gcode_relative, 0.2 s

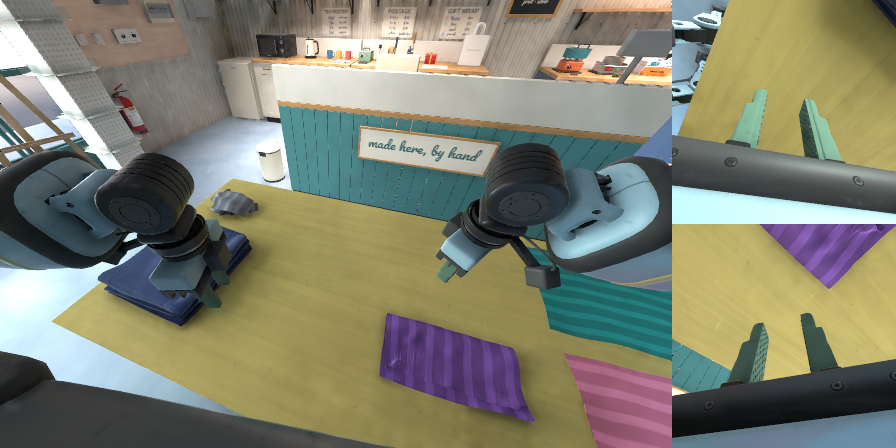R 451 -165 1022, 17 -1 -99, -70 71 -12, 34. L 349 250 1011, 0 0 -100, 98 17 0, 34. Base. Head 9 43. Camera 172 12 1367, 72 11 -68, 15 -99 0

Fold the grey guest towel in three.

M100 (base) 14.7 32.4 2.2
